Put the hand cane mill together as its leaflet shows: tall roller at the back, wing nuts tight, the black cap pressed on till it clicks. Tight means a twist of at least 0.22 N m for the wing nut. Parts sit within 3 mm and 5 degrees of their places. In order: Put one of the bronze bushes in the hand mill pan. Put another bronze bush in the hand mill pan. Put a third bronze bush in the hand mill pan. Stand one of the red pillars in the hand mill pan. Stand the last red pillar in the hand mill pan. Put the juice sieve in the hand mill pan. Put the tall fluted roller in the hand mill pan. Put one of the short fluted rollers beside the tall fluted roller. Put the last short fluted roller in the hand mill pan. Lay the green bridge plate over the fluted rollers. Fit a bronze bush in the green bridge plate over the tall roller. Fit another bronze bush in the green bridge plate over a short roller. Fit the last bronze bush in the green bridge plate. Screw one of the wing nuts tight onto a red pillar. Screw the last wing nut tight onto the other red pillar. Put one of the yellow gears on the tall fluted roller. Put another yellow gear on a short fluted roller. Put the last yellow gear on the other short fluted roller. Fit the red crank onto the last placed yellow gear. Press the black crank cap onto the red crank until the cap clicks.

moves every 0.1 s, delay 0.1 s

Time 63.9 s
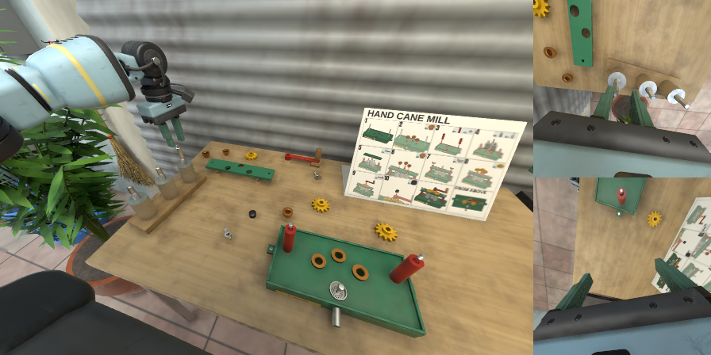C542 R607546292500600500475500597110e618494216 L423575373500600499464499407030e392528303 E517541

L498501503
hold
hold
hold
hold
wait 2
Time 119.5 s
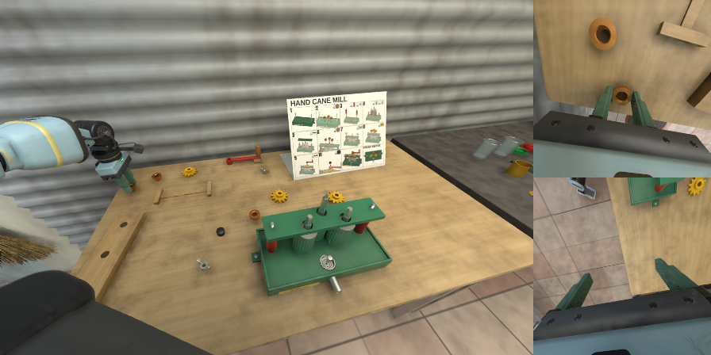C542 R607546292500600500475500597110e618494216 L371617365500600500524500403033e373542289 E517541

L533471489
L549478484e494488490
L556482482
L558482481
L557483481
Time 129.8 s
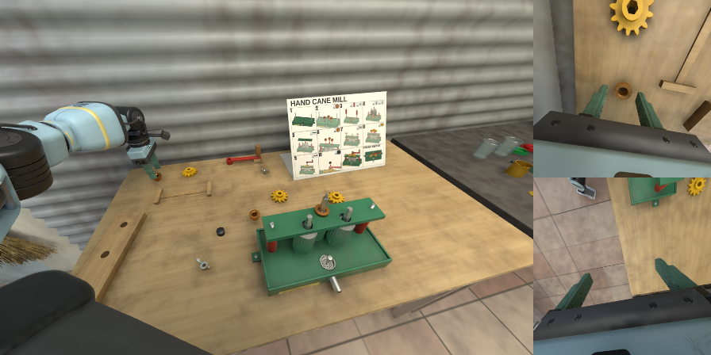C542 R607546292500600500475500597110e618494216 L388615381500600500521500402050e391545305 E517541

L500510499
hold
hold
L500500500500500500460
L500500500499500500460
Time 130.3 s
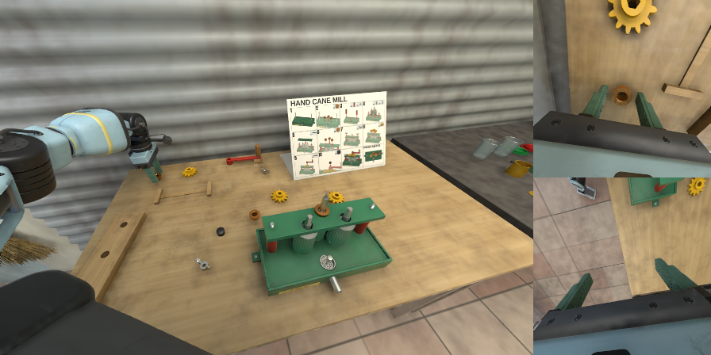C542 R607546292500600500475500597110e618494216 L388617380500600500521500402048e391546305 E517541

L500500500499500500460
hold
hold
hold
L504484498
L510470495
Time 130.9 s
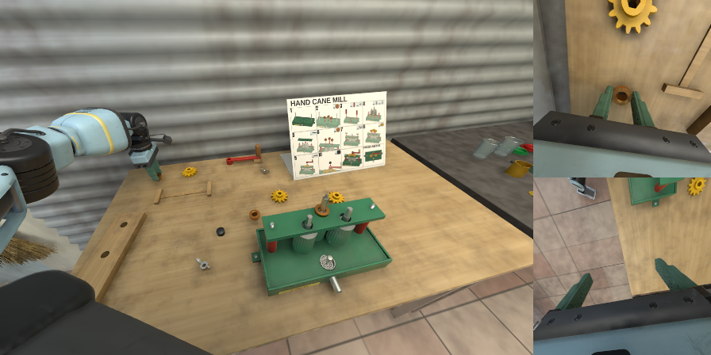C542 R607546292500600500475501597110e618494216 L389615380500600499521499402032e391545304 E517541

L522470487
L534478480500499500500
L542482476
L548484473500499499500e489485490
L551484471500498499500e493485492
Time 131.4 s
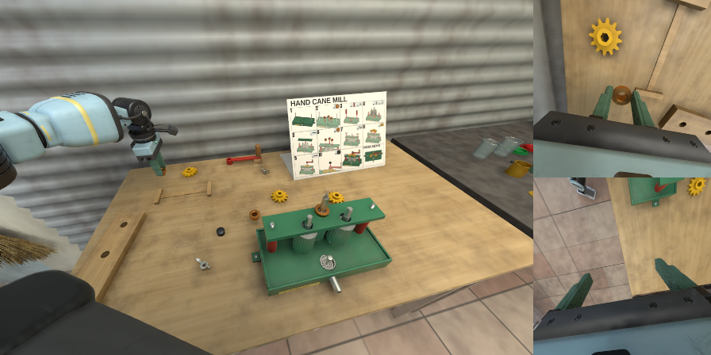C542 R607546293500600500475500597110e618494216 L408603370500600500523500403032e382536298 E517541

L552484470e499489498
L553484470499499500500e503490500
L553484470499498500500e508487503
L553485470
L553484470500499499500
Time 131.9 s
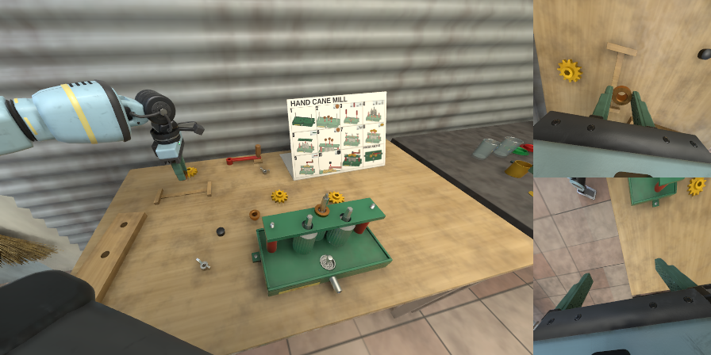C542 R607546292500600500475501597110e618494216 L437594354499600500526500403032e385529298 E517541

L552484471500499499500
L552484471499499500500e523484510
L552485470499498500500e528482511
L552484470e529483510
L552484471500499500500e532485510
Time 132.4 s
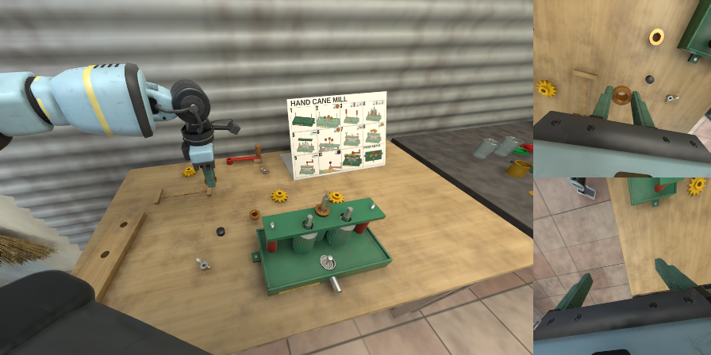C542 R607546293500600500475500597110e618494216 L466585338500600500528500404032e397521303 E517541

L552484471e536484509
L552485470500499499500e539485508
L552484470500498499500e541485506
L552484470e543486504
L551484471500499500500e546486501
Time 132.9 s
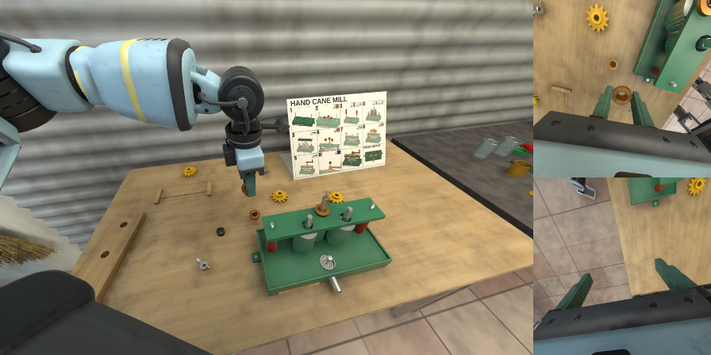C542 R607546293500600500475500597110e618494216 L492577324500600500530500405032e420512308 E517541

L551486471500499500500e548487498
L552488471500498499500e548488495
L543494476
L530503483
L515507491
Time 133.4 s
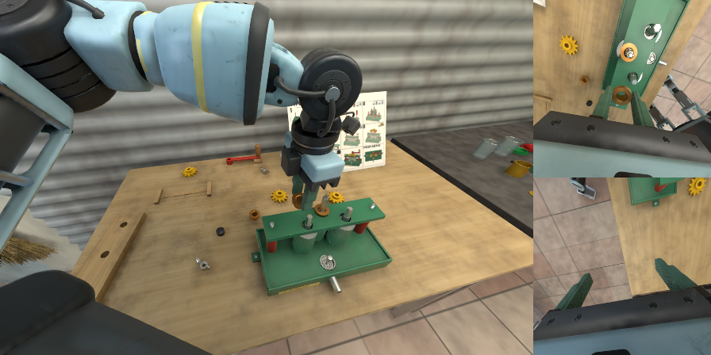C542 R607546292500600500475500597110e618494216 L518572310500600500532500405032e442508306 E517541

L505504497
hold
hold
hold
hold
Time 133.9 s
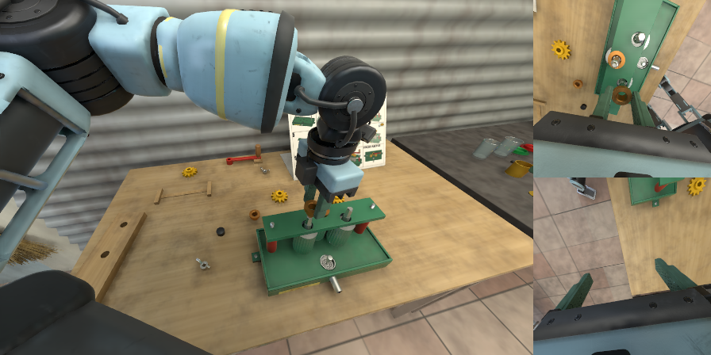C542 R607546292500600500475500597110e618494216 L521573308500600500533500405032e444508306 E517541

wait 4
L500502500
L499505500
L499510500
L500513500
L500514499
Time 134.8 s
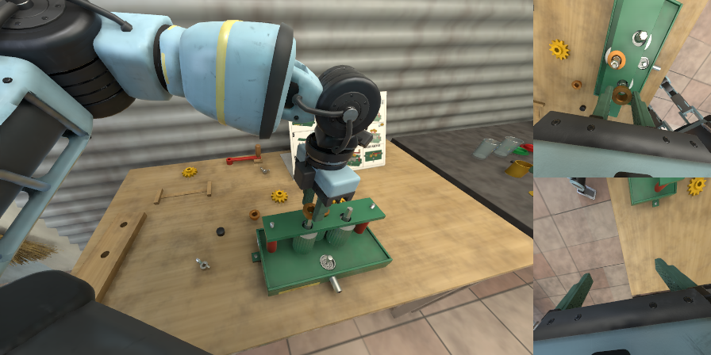C542 R607546292500600500475500597110e618494216 L520577308500600500533500405032e444510307 E517541

L500512499
L500507500
hold
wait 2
L500501500
L500503500
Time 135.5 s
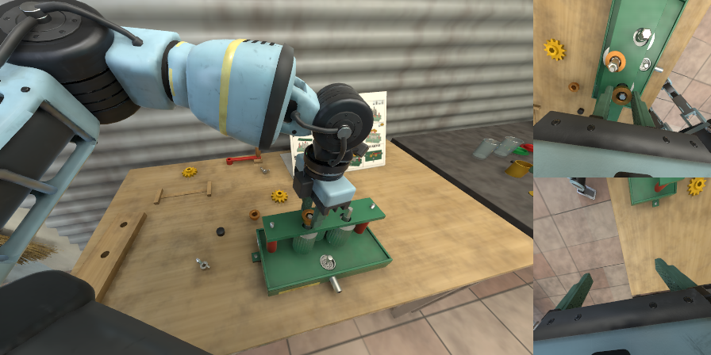C542 R607546292500600500475500597110e618494216 L520581308500600500533500405032e444512308 E517541

L500505500
L500505500
L500505500
L500504500
L500503500
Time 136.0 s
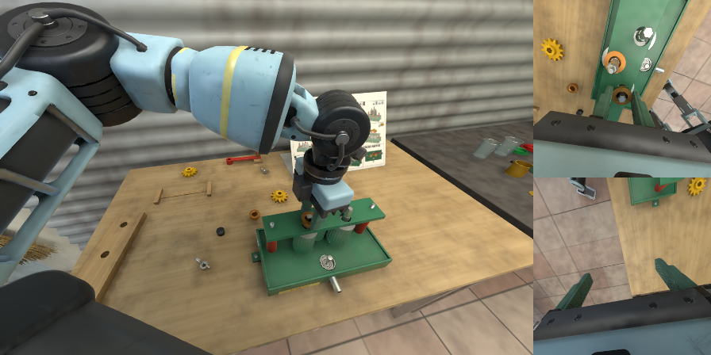C542 R607546292500600500475500597110e618494216 L520584308500600500532500405032e445513309 E517541

L500503501
L500504501
L500505500
L500505500
L500505500
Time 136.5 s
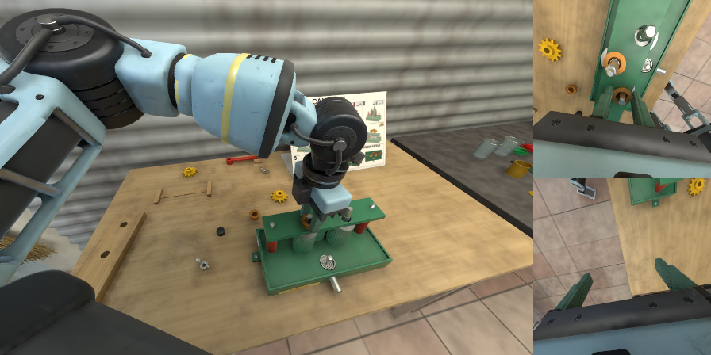C542 R607546292500600500475500597110e618494216 L520586308500600500533500405032e445514309 E517541

L500504500500500501514
hold
L500501500500500500500
hold
hold
